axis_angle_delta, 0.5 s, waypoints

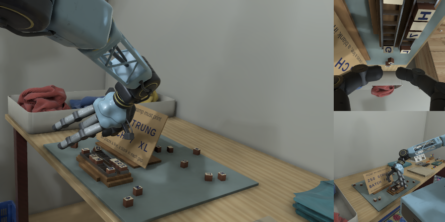R 526 88 94, -22 63 -75, -96 -27 6, 21, tips 0 -23 158, 30 125 156, 0 21 160, -30 124 157. Base. Camera 288 -922 443, 40 88 -25, 92 -39 8

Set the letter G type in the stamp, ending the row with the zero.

position: 0.2 -0.6 -3.5; rotation: 0.02 0.11 0.99 3.3; gripper: 2.1; thumb: 0.0 0.0 0.0; middle: 0.0 -0.1 0.0; ring: 0.0 0.0 0.0
base: 0.0 0.0 0.0
